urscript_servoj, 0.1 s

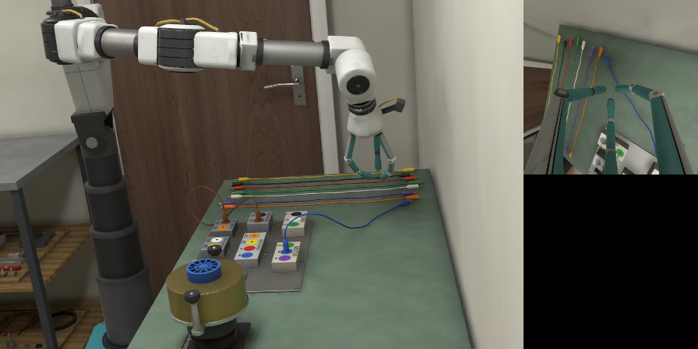R joints 88 42 -99 46 122 -70 108, 732 -384 122, 16 43 -89, -32 -83 -46, 21, tips 0 -17 199, 15 9 199, -15 9 199. Torso joints 458. Base. Camera 516 -1955 664, -3 95 -31, 99 0 -11
servoj([1.5280, 0.7317, -1.7303, 0.8052, 2.1333, -1.2272, 1.8887])
rq_move(224)
set_thumb([0.000, -0.017, 0.199])
set_index([0.015, 0.009, 0.199])
set_middle([-0.015, 0.009, 0.199])
set_torso([0.458])
set_base([0.000, 0.000, 0.0000])

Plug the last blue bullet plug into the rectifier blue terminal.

servoj([1.4563, 0.8278, -1.7360, 0.9758, 2.2418, -0.8844, 2.0806])
rq_move(225)
set_index([0.015, 0.008, 0.199])
set_middle([-0.015, 0.008, 0.199])
set_base([0.000, 0.000, -0.0002])
